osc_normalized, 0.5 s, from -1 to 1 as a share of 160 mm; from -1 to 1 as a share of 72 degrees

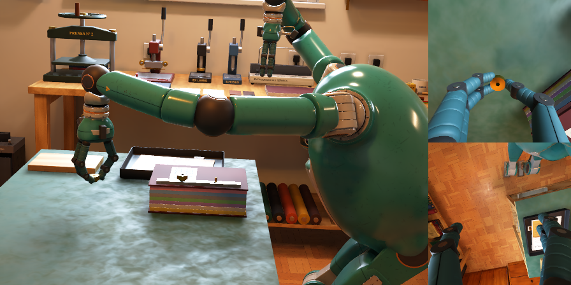R 309 -226 280, 0 0 -100, 0 100 0, 126, tips 0 -75 146, 12 74 147, -12 74 147. L 641 388 71, 2 -1 -100, -66 -75 -1, 14, tips 0 15 144, 12 -16 146, -12 -16 146. Base. Camera 79 1731 538, 19 -95 -25, -98 -21 5

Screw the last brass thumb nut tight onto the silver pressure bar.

[0.000, 0.000, 0.000, 0.000, 0.000, 0.000, -1.00, 0.000, 0.000, 0.000, 0.000, 0.000, 0.000, 0.000, 0.000, 0.000, -0.438, -0.038, 0.399, -0.003, 0.004, 0.274, 1.00, 0.000, 0.007, 0.005, 0.000, 0.000, 0.000, 0.000, 0.000, 0.000, 0.000, 0.000, 0.000]
